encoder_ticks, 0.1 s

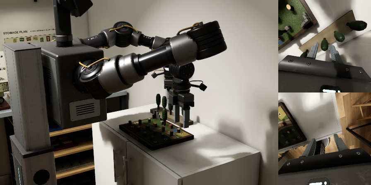R joints 123 47 -117 138 -73 14 5, 384 -300 971, 0 -1 -100, -13 -99 1, 60. L joints 103 4 -124 61 -67 27 103, 643 136 901, -1 0 -100, 71 70 0, 40. Torso joints 689. Base. Camera -431 -1379 1481, 49 83 -28, 86 -51 -3
3447,2582,722,3618,1218,2203,2110,60,3224,2098,640,2743,1285,2360,3216,40,689,0,0,2048

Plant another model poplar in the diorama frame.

3447,2582,722,3619,1218,2203,2111,60,3196,2097,639,2735,1300,2339,3216,40,689,0,0,2048
